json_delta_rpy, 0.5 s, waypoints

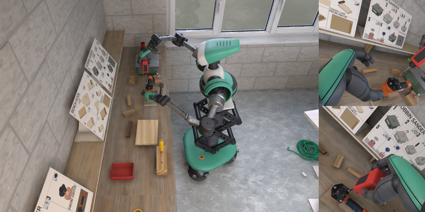R 566 -115 1167, -2 1 -100, 98 17 -2, 36, tips 17 21 124, 20 72 126, 4 71 125, -13 69 121, -28 68 109. L 532 96 1073, -2 -91 -42, -100 3 -1, 70, tips 15 -5 124, 24 -89 125, 6 -90 125, -10 -40 66, -22 -39 60. Base. Camera 475 1514 2256, 0 -73 -69, -100 3 -3

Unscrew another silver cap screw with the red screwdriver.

{"right": {"position": {"x": 0.6, "y": -1.1, "z": -11.9}, "rotation": {"roll": -0.7, "pitch": 0.1, "yaw": 0.0}, "grip": 0.21, "thumb": {"thumb_x": 2.3, "thumb_y": 40.9, "thumb_z": -16.1}, "index": {"index_x": -0.4, "index_y": -23.3, "index_z": -7.1}, "middle": {"middle_x": 1.2, "middle_y": -11.8, "middle_z": -2.9}, "ring": {"ring_x": 1.4, "ring_y": -4.5, "ring_z": -1.2}, "little": {"little_x": 0.1, "little_y": -0.1, "little_z": 0.0}}, "left": {"position": {"x": -0.1, "y": 0.1, "z": -0.3}, "rotation": {"roll": -0.8, "pitch": -0.4, "yaw": -0.5}, "thumb": {"thumb_x": 0.1, "thumb_y": -0.9, "thumb_z": 0.0}, "index": {"index_x": 0.0, "index_y": -0.7, "index_z": 0.0}, "middle": {"middle_x": 0.0, "middle_y": -0.2, "middle_z": 0.1}, "ring": {"ring_x": -0.1, "ring_y": 0.0, "ring_z": 0.1}, "little": {"little_x": 0.2, "little_y": 0.0, "little_z": 0.1}}, "base": {"forward": 0.1, "left": 0.6, "turn_left": 0.0}}
